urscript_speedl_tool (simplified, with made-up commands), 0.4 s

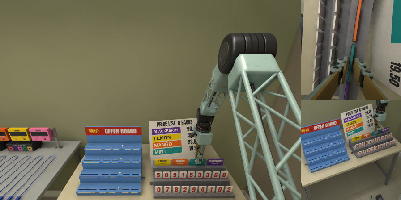R 330 708 747, 0 100 0, -1 0 100, 18. Base. Camera 858, 0 34 94, 100 0 0

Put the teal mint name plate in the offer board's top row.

speedl(in_tool([0.000, 0.000, 0.001, 0.00, 0.00, 0.00]), a=5)
rq_move(253)
set_base([0.000, 0.000, 0.000])
